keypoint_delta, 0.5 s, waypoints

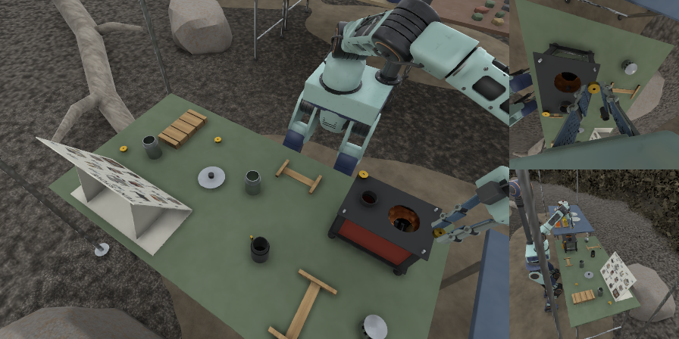R 439 600 276, -30 95 -2, -9 -5 -100, 25. Base. Camera 866, 0 80 60, 100 0 0

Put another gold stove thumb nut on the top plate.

R521520489486496490499500511 B500500500
